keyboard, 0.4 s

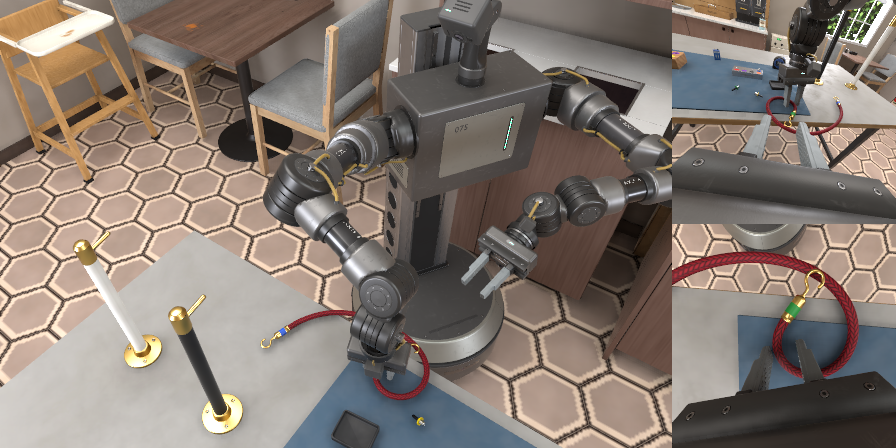R 50 948 510, 4 99 14, 95 0 -32, 34. L 248 834 631, -72 31 -62, -65 0 76, 36. Camera 969, -3 72 70, 100 4 0

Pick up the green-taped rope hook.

R> a9 r42 w5 k1 q5 l1 L> a12 f7 s8 e2
